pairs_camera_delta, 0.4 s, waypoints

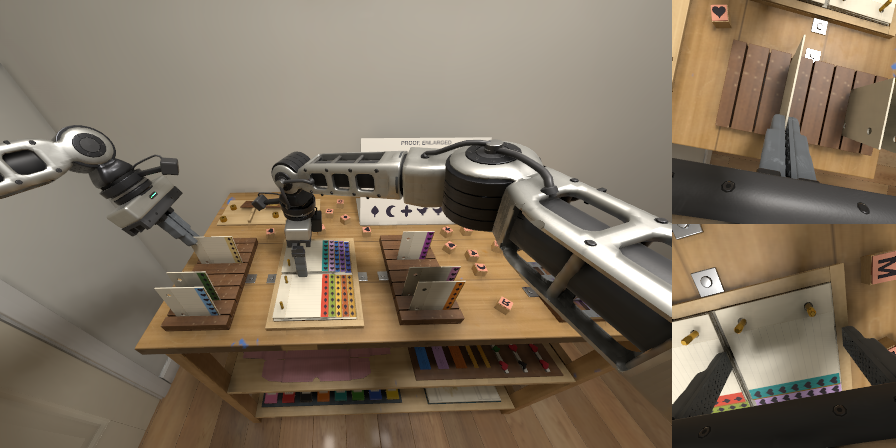R -75 66 538, 0 76 65, -2 -65 76, 110. L -306 30 471, 41 69 60, 3 65 -76, 2. Base. Head -2 40. Camera 431, 0 -76 -65

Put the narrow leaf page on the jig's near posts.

R: position x=+0 y=-7 z=-6 rotation rx=-0.1 ry=+0.0 rz=+0.0 grip=+1 | L: position x=+0 y=-9 z=-8 grip=-1 | base forward=+0 left=+0 turn_left=+0.0
